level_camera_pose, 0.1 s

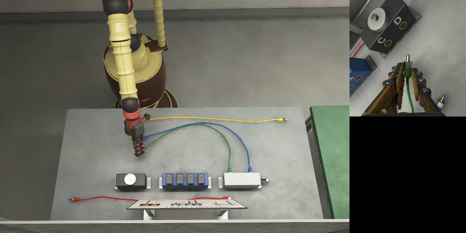R -211 1469 488, 5 86 -51, -71 39 58, 15. Base. Camera 1546, -2 91 42, 100 2 0
R447867372505586449429539558015 B500500500

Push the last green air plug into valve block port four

R458867370509586450415533541000
